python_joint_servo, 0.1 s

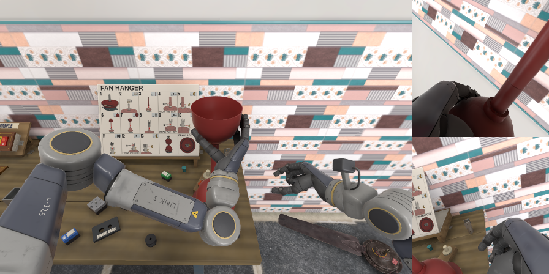R joints 88 55 -80 123 64 -55 64, 470 -200 971, 27 74 -62, 94 -34 1, 29, tips 15 17 125, 15 77 125, 6 43 75, -10 41 65, -22 39 59. L joints 4 92 -110 105 -24 -98 1, 528 -28 1116, 77 44 46, -50 87 1, 96, tips 15 14 122, 21 -102 125, 4 -106 125, -13 -107 121, -29 -107 100. Torso joints 501. Base. Head 0 36. Camera 121 -1 1378, 81 0 -59, 0 -100 0
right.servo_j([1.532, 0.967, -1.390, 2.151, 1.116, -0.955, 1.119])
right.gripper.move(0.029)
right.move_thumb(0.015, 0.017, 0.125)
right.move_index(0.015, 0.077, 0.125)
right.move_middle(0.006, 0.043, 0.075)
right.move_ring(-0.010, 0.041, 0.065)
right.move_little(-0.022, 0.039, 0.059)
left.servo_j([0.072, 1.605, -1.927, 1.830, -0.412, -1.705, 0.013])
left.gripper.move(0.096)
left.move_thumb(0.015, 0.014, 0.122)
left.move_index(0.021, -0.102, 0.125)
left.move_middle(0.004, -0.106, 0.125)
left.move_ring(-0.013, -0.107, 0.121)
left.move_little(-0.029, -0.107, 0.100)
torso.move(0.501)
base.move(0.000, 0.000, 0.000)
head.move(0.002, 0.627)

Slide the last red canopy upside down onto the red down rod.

right.move_index(0.015, 0.076, 0.125)
right.move_middle(0.006, 0.043, 0.074)
right.move_little(-0.021, 0.039, 0.059)
left.gripper.move(0.088)
left.move_thumb(0.012, 0.003, 0.124)
left.move_index(0.020, -0.092, 0.127)
left.move_middle(0.005, -0.096, 0.126)
left.move_ring(-0.011, -0.100, 0.123)
left.move_little(-0.028, -0.107, 0.100)
